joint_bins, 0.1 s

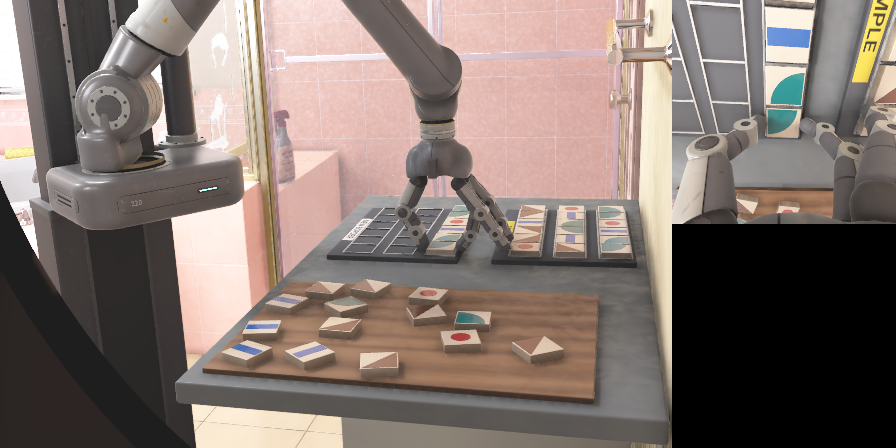R joints -52 34 5 108 -16 43 11, 349 439 35, 1 1 -100, 78 63 2, 45, tips 0 -36 176, 30 106 170, 0 32 178, -30 108 170. Torso joints 714. Base. Camera 1471 -527 472, -80 53 -26, 57 82 -6

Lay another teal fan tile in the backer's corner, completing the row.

128 128 128 128 128 128 128 87 128 127 128 128 128 128 128 128 128 128 128 128 128 128 128 128
